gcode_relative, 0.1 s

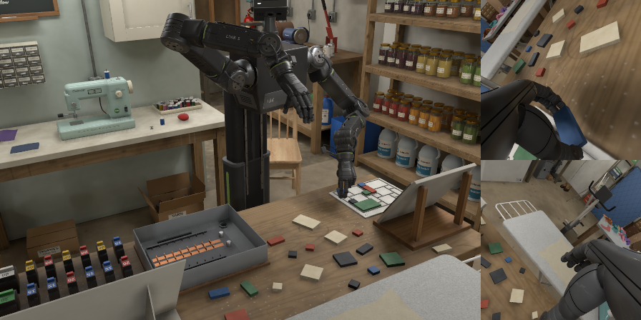R 490 -288 461, 0 0 -100, 100 0 0, 81, tips 13 -10 103, 18 89 104, 3 90 105, -11 90 102, -24 88 86. L 395 56 56, -6 5 -100, -76 65 8, 52, tips 13 -8 105, 20 -72 106, 6 -72 105, -8 -36 47, -19 -35 43. Base. Camera 1303 -1120 837, -73 56 -41, 62 78 -3

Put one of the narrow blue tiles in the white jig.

T2 G91 G1 X9.6 Y15.4 Z-0.8 A0.2 B0.2 C3.9 S37.3
